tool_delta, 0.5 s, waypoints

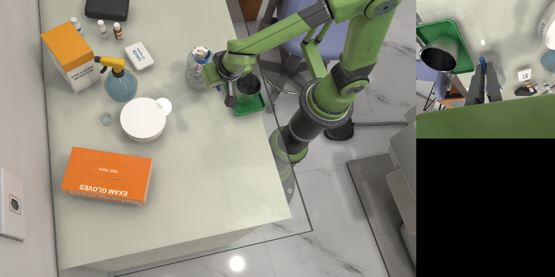R 112 821 499, -10 96 25, -92 0 -39, 7. Camera 927, 10 92 38, 99 -11 0

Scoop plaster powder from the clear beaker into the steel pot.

R506500494500489500493
